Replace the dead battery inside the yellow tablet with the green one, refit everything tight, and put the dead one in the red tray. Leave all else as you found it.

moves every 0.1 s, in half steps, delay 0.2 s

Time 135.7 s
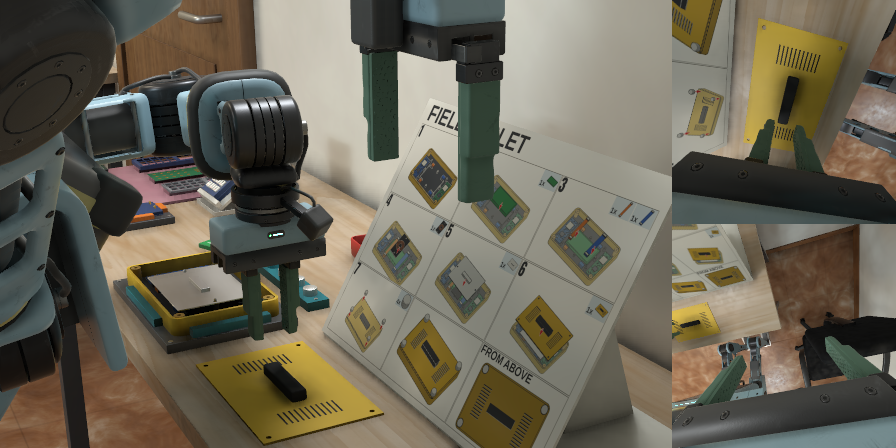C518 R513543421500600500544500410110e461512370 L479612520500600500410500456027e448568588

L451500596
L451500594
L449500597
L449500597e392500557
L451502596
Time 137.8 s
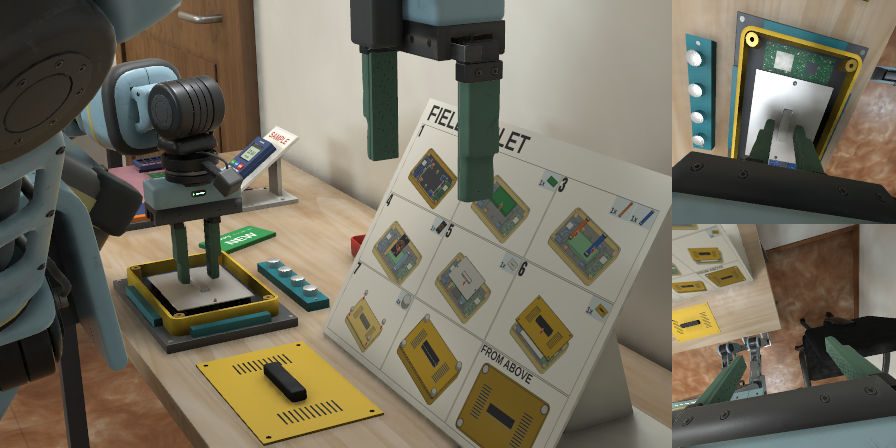C518 R513543421500600500544500410110e461512370 L453618573500600500410500456027e394572621

hold
hold
L500500500500498500473
hold
L500500500500500500500
hold
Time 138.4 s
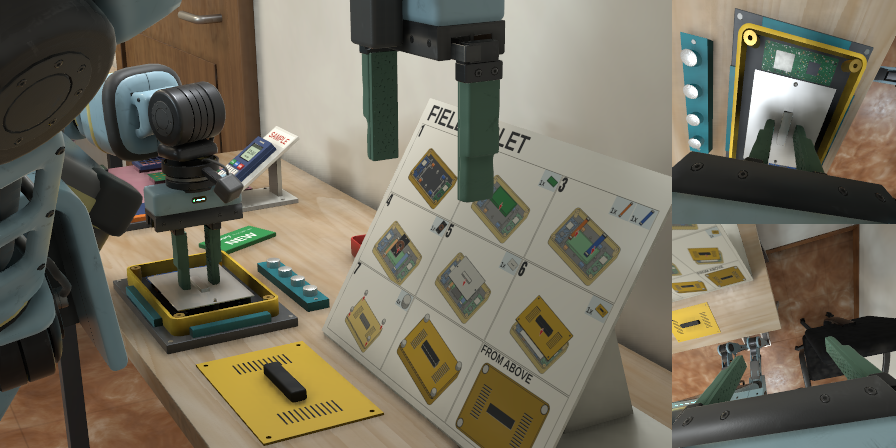C518 R513543421500600500544500410110e461512370 L453619573500600500410500455022e394573621

hold
hold
L500490500
L499478504
L489470523e474482504
L476470547e451480503
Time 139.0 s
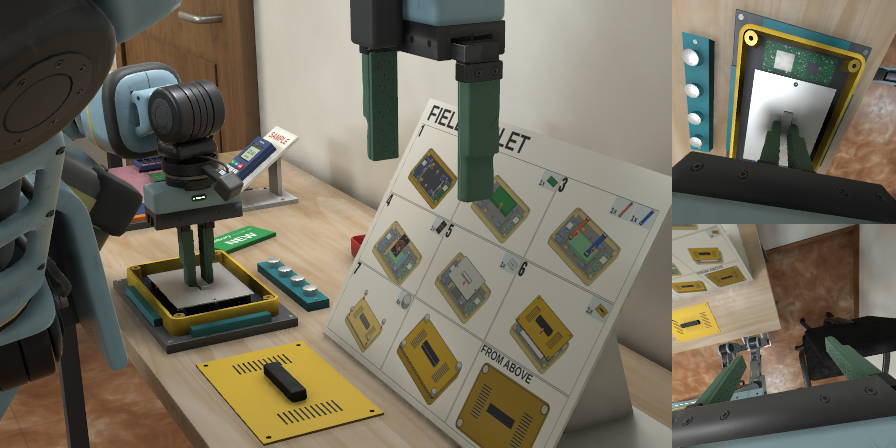C518 R513543421500600500544500410110e461512370 L453617573500600500410500456011e393572621

L465478570e427486503
L457490584
L452498592
L453500594
L453500594
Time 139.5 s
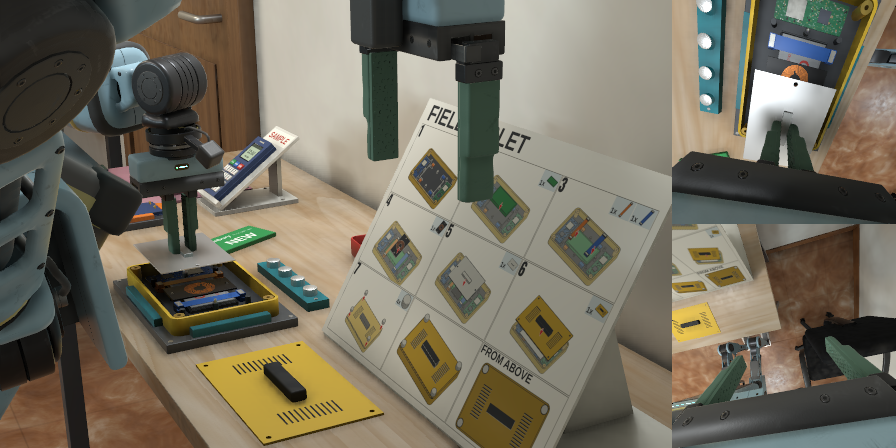C518 R513543421500600500544500410110e461512370 L445612589500600499410500455011e378570622

L453500594
L455500593
L456504591
L464518572
L473534552
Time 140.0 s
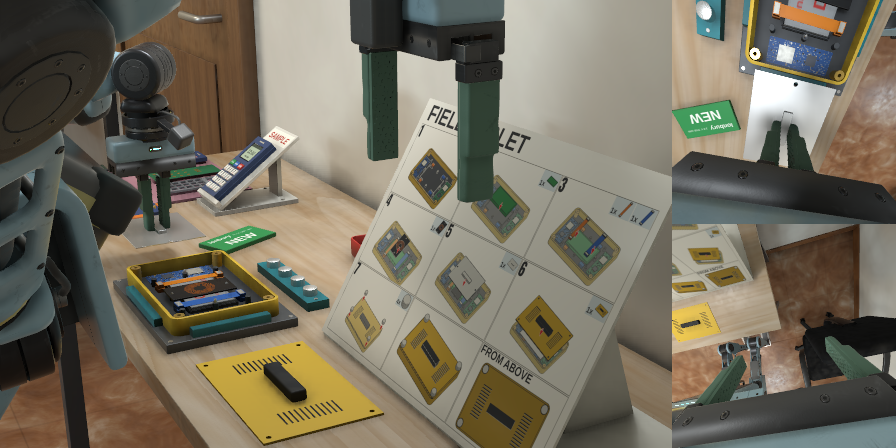C518 R513543421500600500544500410110e461512370 L433613615501600499410500456011e357569619

L486548528
L496556509
L500546500
L501530498
L500514498
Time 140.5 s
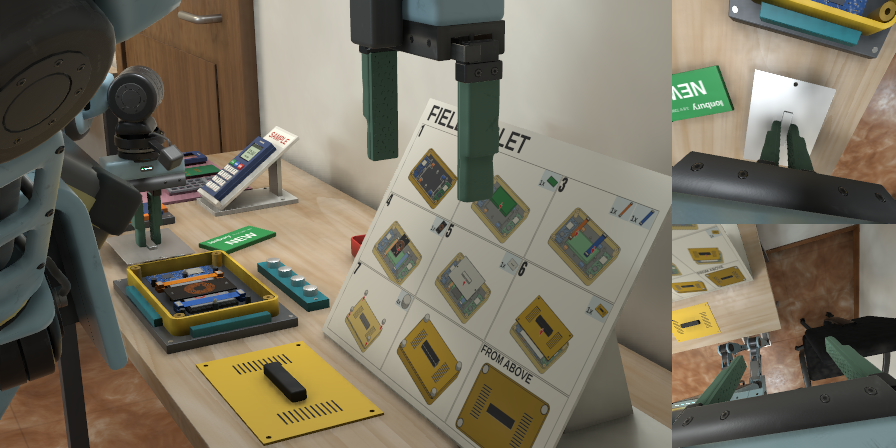C518 R513543421500600500544500410110e461512370 L428624625500600500410500455011e351569617

hold
hold
L500500500
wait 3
L500500500500500500511
hold
hold
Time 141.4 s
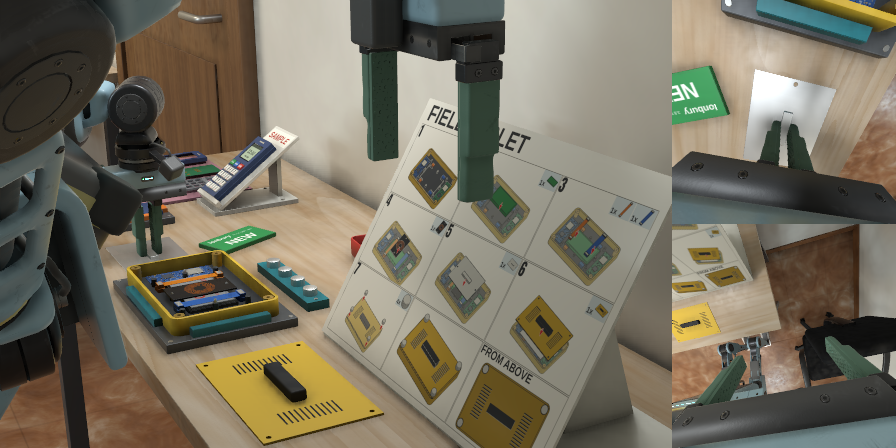C518 R513543421500600500544500410110e461512370 L428626625501600500410501455011e351570617

hold
L500490500
L500468500
L503448495
L510440483
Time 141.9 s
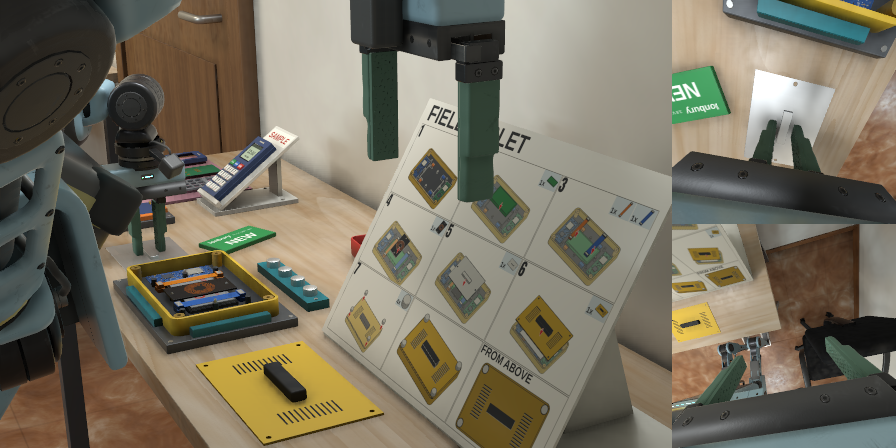C518 R513543421500600500544500410110e461512370 L428624625500600500410501456022e351569617

L520448462500500502540
L535468432500500502540
L546486409500500500540
L550496400500500500540
L550500400498500500536
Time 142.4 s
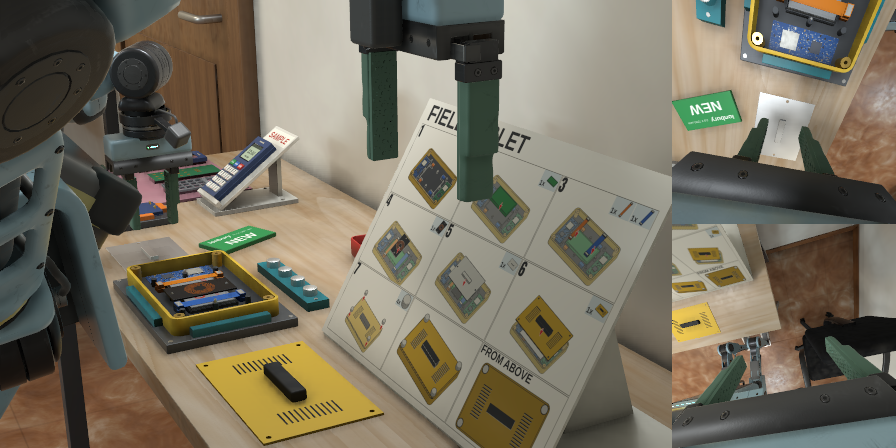C518 R513543421500600500544500410110e461512370 L434612614500600501411500455050e356569618

L550502400e582506515
L550502402e589502511
L548500402
L544504411500500500500
L535510430
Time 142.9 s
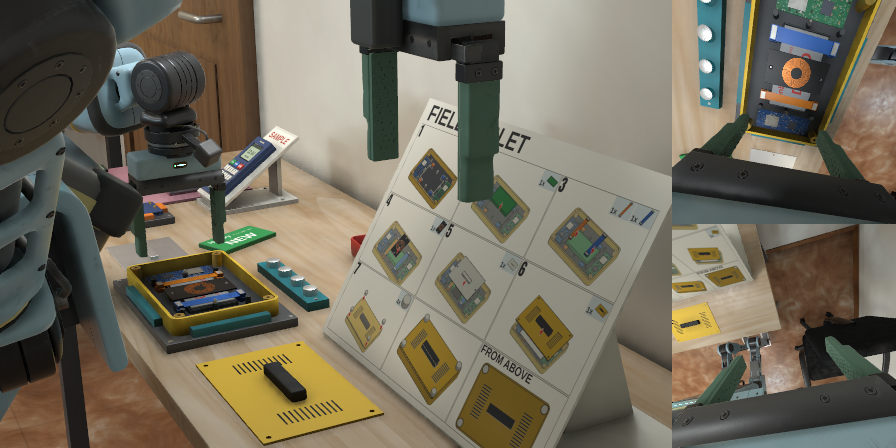C518 R513543421500600500544500410110e461512371 L447612586500600500411500455094e377571622

L522512454
L511508479
hold
hold
L500510500
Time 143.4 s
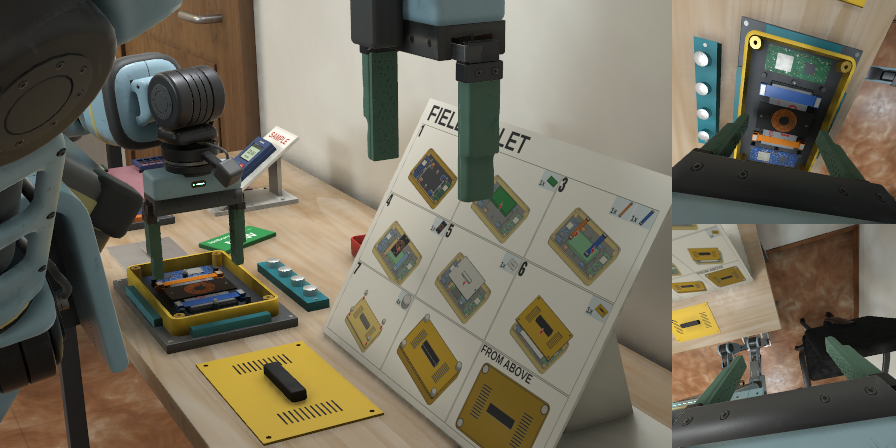C518 R513543421500600500544500410110e461512371 L454614573500600500411500455094e395573621

L500520500
L498526500
L498524500
L500520500
L500514500
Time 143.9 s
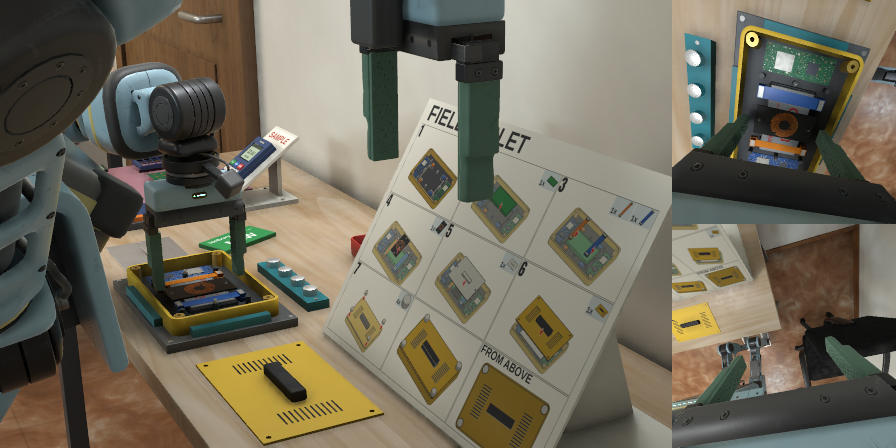C518 R513543421500600500544500410110e461512371 L453618573500600500411500455094e394575621

L500508500
hold
hold
L500500500500502500480
hold
hold
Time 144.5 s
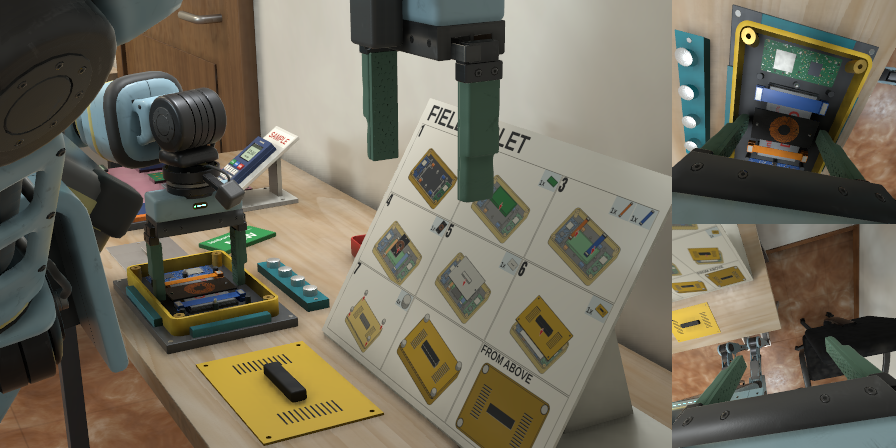C518 R513543421500600500544500410110e461512371 L453621573500600500411500455094e394576621

hold
hold
hold
L500490500
L501478504
L509466519
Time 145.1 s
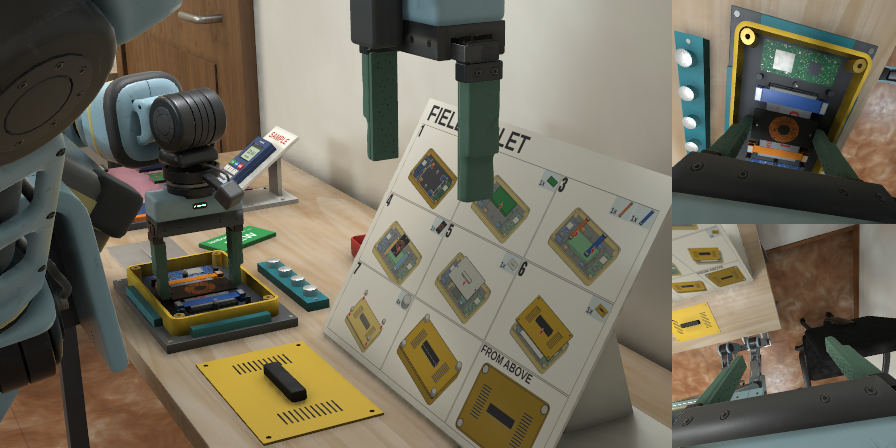C518 R513543421500600500544500410110e461512371 L453620573500600500410500456083e394576621

L520464539
L532474566
L542488589e486490503
L545498600e494492499
L547500602e502496500
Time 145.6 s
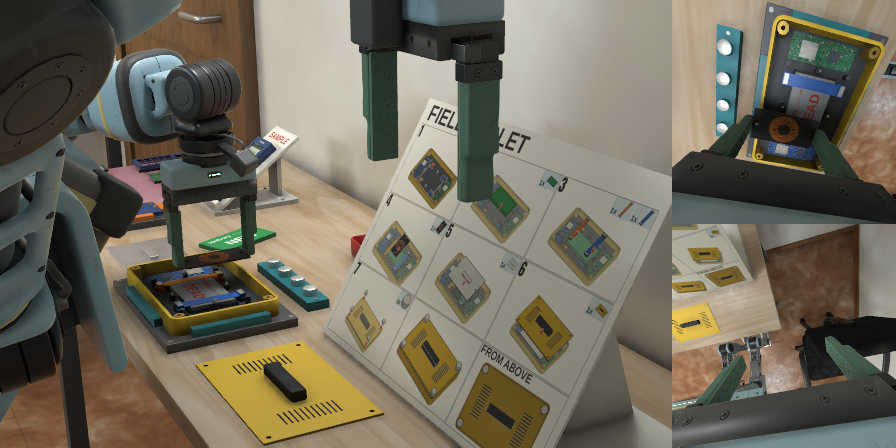C518 R513543421500600500544500410110e461512371 L459613583500600500410500456083e393574621

L547502600
L546506596
L540514583
L530530567
L517548537
